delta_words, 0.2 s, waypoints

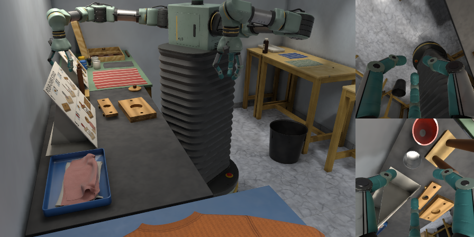R -578 401 1492, 1 100 0, 92 0 38, 77, tips 0 -47 147, 41 23 147, -40 23 147. L 193 337 1126, 0 100 0, -98 0 -21, 36, tips 0 26 147, 23 -14 147, -22 -13 147. Base. Camera 607, 0 42 91, 100 1 0

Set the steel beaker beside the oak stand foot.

R left 16 down 33 away 5 cw 4 close 1t500500500i500500500m500500500 L right 0 open 1i500500500m500500500 B500499500
